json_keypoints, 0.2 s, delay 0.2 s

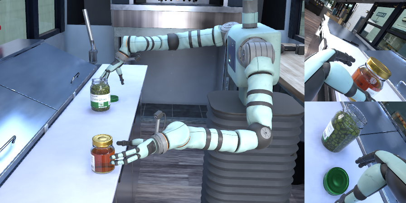R 621 -14 988, 0 0 -100, 82 57 1, 81, tips 13 -11 103, 18 90 104, 4 89 106. L 513 617 973, 99 -3 -15, -3 -100 0, 81, tips 13 11 103, 18 -89 104, 3 -89 105. Camera 377 1508 1434, 4 -94 -33, -100 -5 2
{"right": {"points": [620.9, -14.4, 1108.3, 580.1, -42.6, 988.1, 662.9, 14.4, 988.6], "thumb": [12.9, -10.5, 103.1], "index": [17.6, 89.6, 104.0], "middle": [3.7, 89.1, 105.5]}, "left": {"points": [394.0, 620.6, 990.5, 510.9, 566.3, 973.0, 514.4, 666.8, 973.0], "thumb": [12.8, 10.8, 103.2], "index": [17.7, -88.9, 104.2], "middle": [3.4, -89.4, 105.1]}}

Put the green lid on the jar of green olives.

{"right": {"points": [620.7, -14.5, 1108.5, 579.9, -42.8, 988.2, 662.7, 14.3, 988.7], "thumb": [13.3, -10.9, 103.4], "index": [17.6, 90.4, 103.5], "middle": [3.7, 89.3, 105.5]}, "left": {"points": [365.7, 562.8, 1007.5, 473.7, 492.1, 991.0, 491.6, 591.1, 991.0], "thumb": [12.9, 11.0, 103.2], "index": [17.7, -89.1, 104.1], "middle": [4.0, -89.2, 105.1]}}
